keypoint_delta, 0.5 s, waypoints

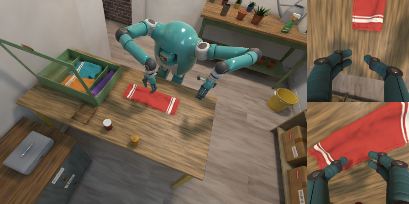R 52 890 753, 3 100 5, 73 2 -68, 45, tips 0 -32 145, 12 30 147, -12 30 147. L 378 797 643, -25 96 -9, 31 17 93, 25, tips 0 22 146, 12 -20 147, -12 -21 146. Base. Camera 1021, 8 81 58, 100 -9 0

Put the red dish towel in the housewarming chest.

R529578505475502472518499507t500495500i500505500m500505500 L500500500502501505499499496t500500500i500499500m500500501 B500500500
